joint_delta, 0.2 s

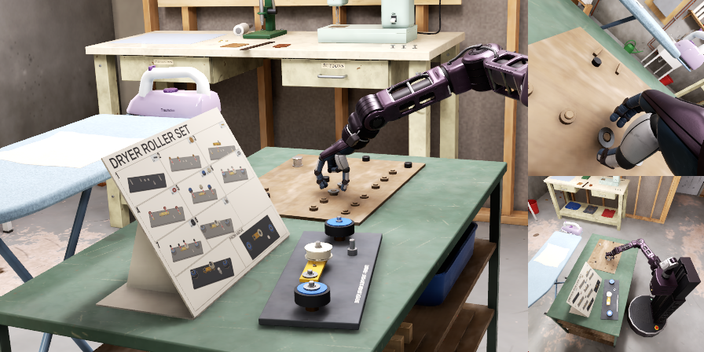R joints 101 73 -122 86 63 -42 55, 525 -461 32, 0 0 -100, 91 -42 0, 39, tips 12 13 105, 20 66 105, 5 65 105, -8 34 55, -18 33 50. Torso joints 535. Base. Camera 338 1494 609, 17 -95 -27, -99 -16 -5

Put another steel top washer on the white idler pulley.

R486497499496491512512500t500500500r500500499l500500499 B500500500
